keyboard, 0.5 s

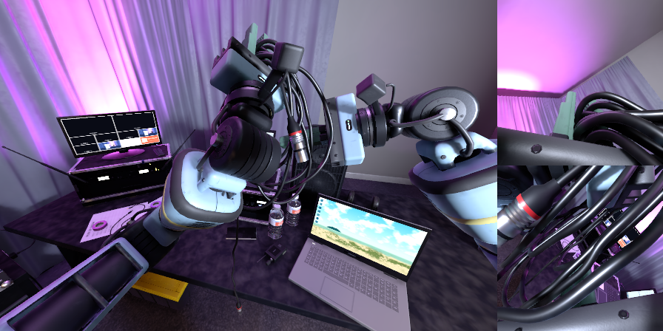R 75 110 333, -89 30 35, -2 -78 62, 0. L 14 -62 359, 9 -70 71, 76 51 40, 13. Head 14 26. Camera 696, 0 44 90, 100 0 0

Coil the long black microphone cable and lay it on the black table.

L> x13
